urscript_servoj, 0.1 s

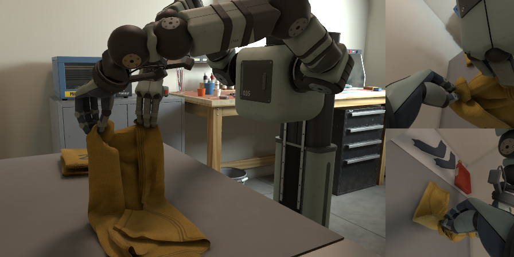R joints 135 -11 44 77 15 -30 -40, 522 121 189, 1 -14 -99, 50 86 -12, 0, tips 13 37 104, 17 48 105, 4 45 106, -10 41 102. L joints 118 22 34 58 -11 -51 -62, 643 118 189, 1 -21 -98, -40 89 -19, 1, tips 13 -30 105, 18 -43 105, 7 -44 106, -11 -38 102. Torso joints 668. Base. Camera 795 774 310, -49 -85 -19, -87 50 1
servoj([2.3602, -0.1926, 0.7609, 1.3504, 0.2697, -0.5260, -0.6895]) # right
rq_move(255) # right
set_thumb([0.013, 0.037, 0.104]) # right
set_index([0.017, 0.048, 0.105]) # right
set_middle([0.004, 0.045, 0.106]) # right
set_ring([-0.010, 0.041, 0.102]) # right
servoj([2.0513, 0.3875, 0.5911, 1.0188, -0.1951, -0.8941, -1.0784]) # left
rq_move(252) # left
set_thumb([0.013, -0.030, 0.105]) # left
set_index([0.018, -0.043, 0.105]) # left
set_middle([0.007, -0.044, 0.106]) # left
set_ring([-0.011, -0.038, 0.102]) # left
set_torso([0.668])
set_base([0.000, 0.000, 0.0000])

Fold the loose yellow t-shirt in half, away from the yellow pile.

servoj([2.3627, -0.1864, 0.7589, 1.3577, 0.2682, -0.5246, -0.6919]) # right
set_thumb([0.016, 0.065, 0.087]) # right
set_index([0.017, 0.032, 0.097]) # right
set_middle([0.004, 0.033, 0.100]) # right
servoj([2.0529, 0.3851, 0.5917, 1.0234, -0.1945, -0.8891, -1.0767]) # left
rq_move(255) # left
set_thumb([0.017, -0.062, 0.088]) # left
set_index([0.016, -0.026, 0.096]) # left
set_middle([0.004, -0.034, 0.100]) # left
set_base([0.000, 0.002, 0.0000])
